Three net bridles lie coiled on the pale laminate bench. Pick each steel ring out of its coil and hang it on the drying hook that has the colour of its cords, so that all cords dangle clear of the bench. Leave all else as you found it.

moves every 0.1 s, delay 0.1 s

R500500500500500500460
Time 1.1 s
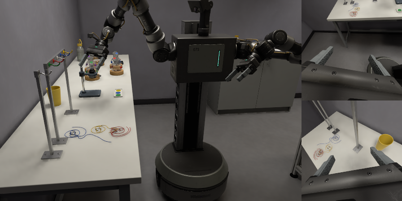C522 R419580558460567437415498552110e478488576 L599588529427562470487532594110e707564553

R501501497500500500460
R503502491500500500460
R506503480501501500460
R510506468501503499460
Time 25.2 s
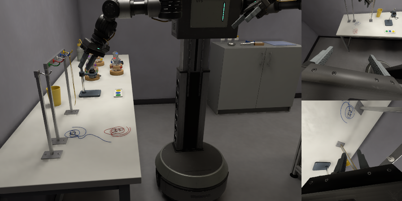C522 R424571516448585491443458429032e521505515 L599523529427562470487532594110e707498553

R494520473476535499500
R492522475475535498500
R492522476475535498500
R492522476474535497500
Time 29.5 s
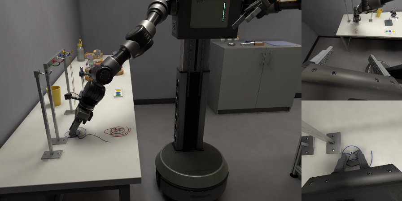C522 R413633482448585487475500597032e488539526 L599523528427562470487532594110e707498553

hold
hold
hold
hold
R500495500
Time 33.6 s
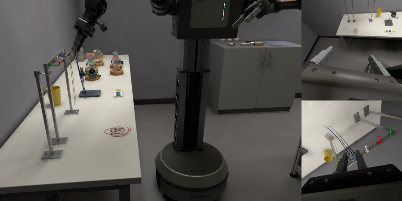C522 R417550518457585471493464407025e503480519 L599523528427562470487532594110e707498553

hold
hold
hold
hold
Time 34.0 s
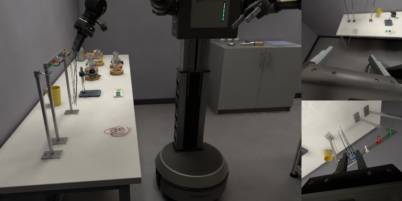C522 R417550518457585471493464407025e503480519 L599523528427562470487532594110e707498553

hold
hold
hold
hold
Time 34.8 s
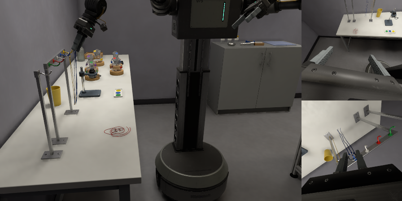C522 R417550518457585471493464407025e503479519 L599523528427562470487532594110e707498553

hold
hold
hold
hold
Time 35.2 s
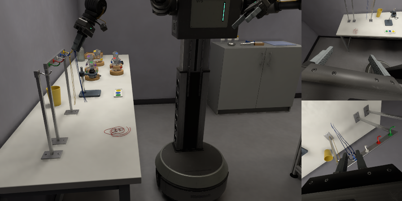C522 R417550518457585471493464407025e503479519 L599523528427562470487532594110e707498553

hold
hold
hold
hold
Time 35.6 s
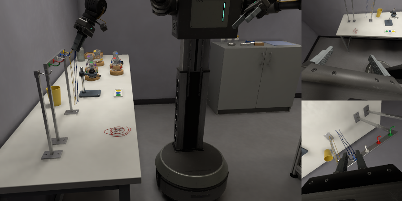C522 R417550518457585471493464407025e503479519 L599523528427562470487532594110e707498553

hold
hold
hold
hold
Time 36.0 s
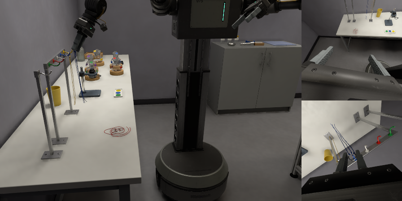C522 R417550518457585471493464407025e503479519 L599523528427562470487532594110e707498553

hold
hold
hold
hold
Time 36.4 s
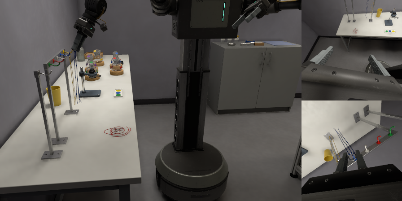C522 R417550518457585471493464407025e503479519 L599523528427562470487532594110e707498553

hold
hold
hold
hold
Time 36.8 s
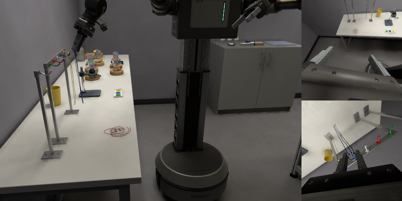C522 R417550518457585471493464407025e503479519 L599523528427562470487532594110e707498553

hold
hold
hold
hold
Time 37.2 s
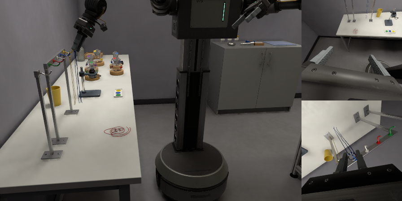C522 R417550518457585471493464407025e503479519 L599523528427562470487532594110e707498553

hold
hold
hold
hold
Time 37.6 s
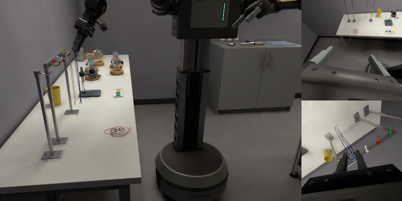C522 R417550518457585471493464407025e503479519 L599523528427562470487532594110e707498553

hold
hold
hold
hold
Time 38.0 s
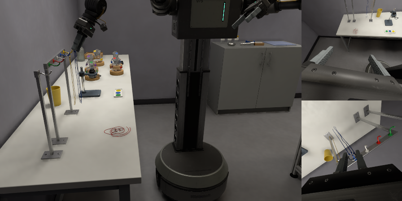C522 R417550518457585471493464407025e503479519 L599523528427562470487532594110e707498553

hold
hold
hold
hold
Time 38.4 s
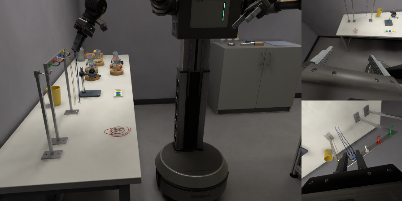C522 R417550518457585471493464407025e503479519 L599523528427562470487532594110e707498553

hold
hold
hold
hold
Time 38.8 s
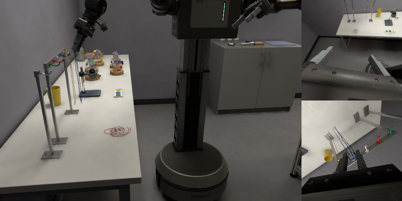C522 R417550518457585471493464407025e503479519 L599523528427562470487532594110e707498553

hold
hold
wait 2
R499501500
R498502500
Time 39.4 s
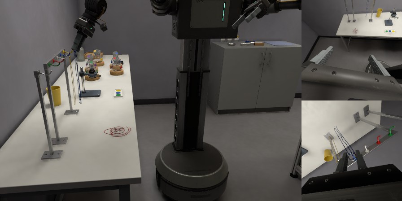C522 R417550518457585471493464407025e503479519 L599523528427562470487532594110e707498553

R495504499
R492506499
R490507498
R490507498
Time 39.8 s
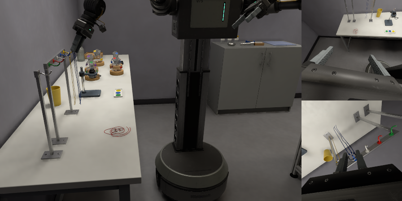C522 R415551518457585471493464407025e501481519 L599523528427562470487532594110e707498553

R492507498
R492508499
R493509500
R494509500
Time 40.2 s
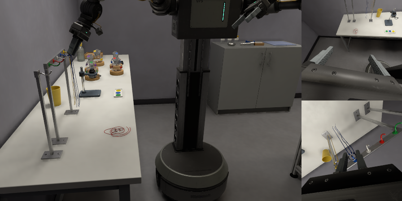C522 R411554517457585471493464407025e498483519 L599523528427562470487532594110e707498553

R496507500
R498505500
hold
hold
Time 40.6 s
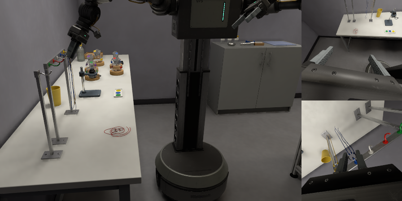C522 R409557517457585471493464407025e496486519 L599523528427562470487532594110e707498553

R500500500
hold
hold
hold
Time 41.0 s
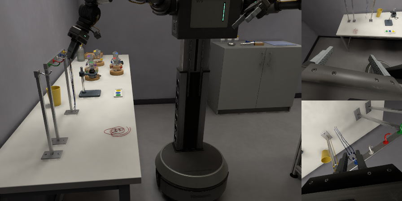C522 R409558517457585471493464407025e496486519 L599523528427562470487532594110e707498553

hold
hold
hold
hold
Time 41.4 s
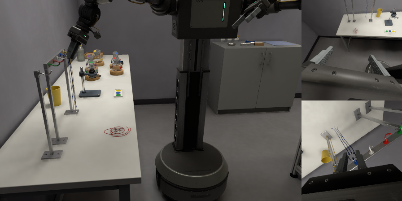C522 R409558517457585471493464407025e496486519 L599523528427562470487532594110e707498553

hold
hold
hold
hold
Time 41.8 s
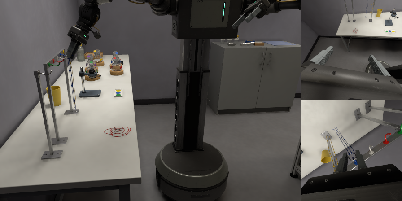C522 R409558517457585471493464407025e496486519 L599523528427562470487532594110e707498553

hold
hold
hold
hold
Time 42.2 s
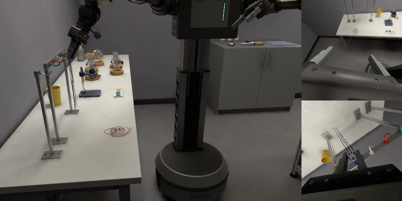C522 R409558517457585471493464407025e496486519 L599523528427562470487532594110e707498553

hold
hold
R500500500500500500507
hold
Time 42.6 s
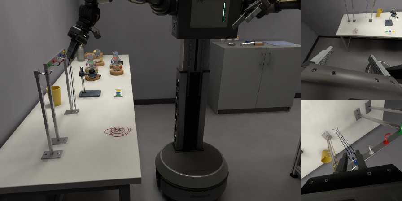C522 R409558517457585471493464407025e496486519 L599523528427562470487532594110e707498553

hold
hold
hold
hold
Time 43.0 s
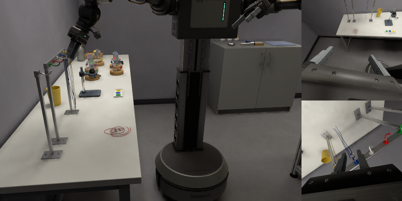C522 R409558517457585471493464407032e496486519 L599523528427562470487532594110e707498553

hold
hold
hold
hold
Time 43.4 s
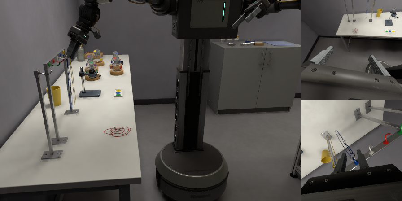C522 R409558517457585471493464407032e496486519 L599523528427562470487532594110e707498553

hold
hold
hold
hold
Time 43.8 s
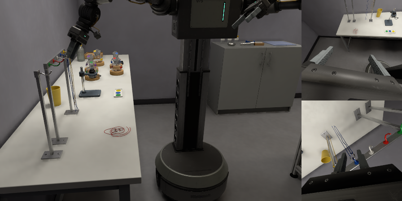C522 R409558517457585471493464407032e496486519 L599523528427562470487532594110e707498553

hold
hold
hold
hold
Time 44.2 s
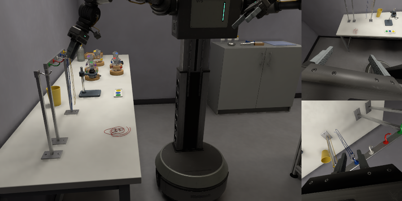C522 R409558517457585471493464407032e496486519 L599523528427562470487532594110e707498553

hold
hold
hold
R505497501
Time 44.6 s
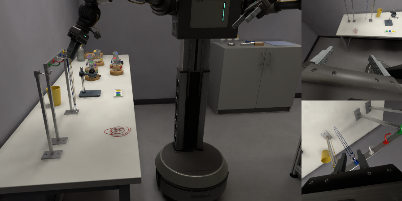C522 R409558517457585471493464407032e496486519 L599523528427562470487532594110e707498553

R512494502
R525491503
R536492502
R547500498496503497500
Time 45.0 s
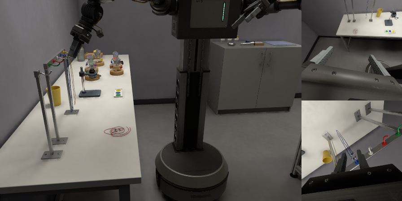C522 R414556518457585471493464407032e500485518 L599523528427562470487532594110e707498553

R553513492492506493500
R549528483487511486500e522504498
R542539474483515480500e507508498
R537546469482519474500
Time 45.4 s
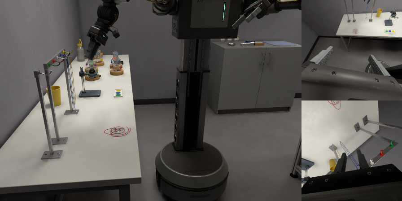C522 R434560515462586465482456412032e514485517 L600523529427562470487532594110e707498553

R536547468483521471500
R536546469487521469500e481507500
R537546468491521467500e475505501
R534548470495521467500e473513501
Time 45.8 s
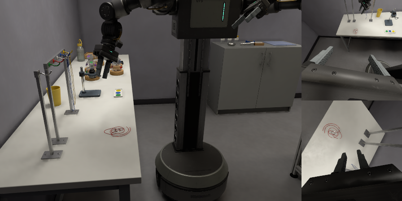C522 R448579502483587453442453433032e511490516 L599523528427562470487532594110e707498553

R529550473499520468500e475529500
R522555479503518472500
R518559483505515476500
R512560489504511484500
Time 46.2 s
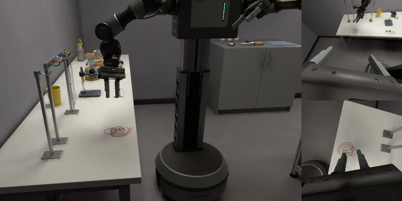C522 R460599491508588453412484455032e501499516 L599522529427562469487532594110e707498553

R507558494502506491500e494553505
R502550498501503497500e503553506
R501540501e507544506
R500528501e505533506
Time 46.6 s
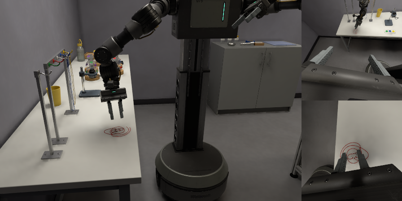C522 R464621488517588455406501465032e497519518 L599523528427562470487532594110e707498553

R499518501e505521504
R499508501
R500503501
hold
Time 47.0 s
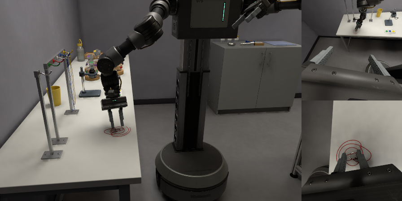C522 R464630488517588455406500465032e499528520 L599523528427562470487532594110e707498553

hold
hold
R500502499
R500503499
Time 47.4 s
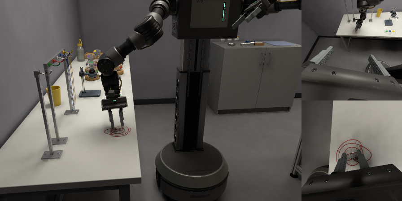C522 R464630488517588455406500465032e499528520 L599523528427562470487532594110e707498553

R500504500
R501504500
R501505500
R500505500
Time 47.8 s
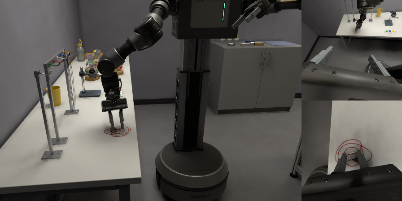C522 R464632488517588455406500465032e499529520 L599523528427562470487532594110e707498553

R500504500
R500503500
R500503500
R500503501
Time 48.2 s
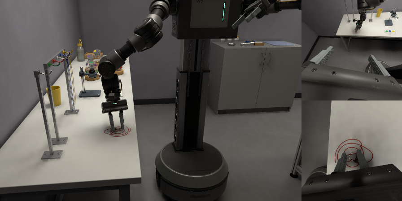C522 R464633488517588455406500465032e498531521 L599523528427562470487532594110e707498553

R500504501
R500504500e503508502
R500500500e500500500
hold
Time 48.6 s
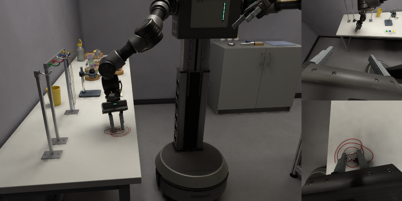C522 R464634488517587455406500465032e499532521 L599522529427562469487532594110e707498553

hold
hold
hold
hold
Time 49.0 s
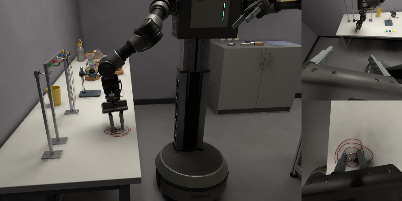C522 R464633488517588455406500465032e498531521 L599523529427562470487532594110e707498553

R499501500
R499502500500500500490e503506501
hold
hold
hold
